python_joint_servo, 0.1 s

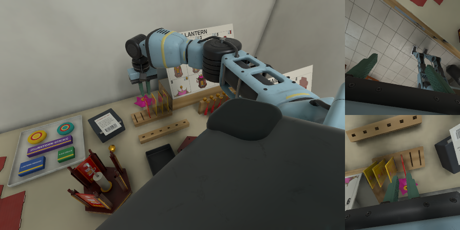R joints 102 38 -92 54 90 -84 -143, 617 -374 944, -1 0 -100, 34 94 0, 18. L joints 130 90 -82 132 -69 112 -134, 279 403 1147, 1 0 -100, 0 -100 0, 110. Torso joints 473. Base. Head -45 46. Camera 125 -57 1394, 49 -49 -72, -71 -71 0
right.servo_j([1.789, 0.661, -1.612, 0.949, 1.576, -1.458, -2.501])
right.gripper.move(0.018)
left.servo_j([2.274, 1.569, -1.436, 2.301, -1.202, 1.958, -2.336])
left.gripper.move(0.110)
torso.move(0.473)
base.move(0.000, 0.000, 0.000)
head.move(-0.785, 0.809)

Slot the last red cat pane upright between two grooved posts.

right.servo_j([1.785, 0.660, -1.612, 0.950, 1.574, -1.454, -2.498])
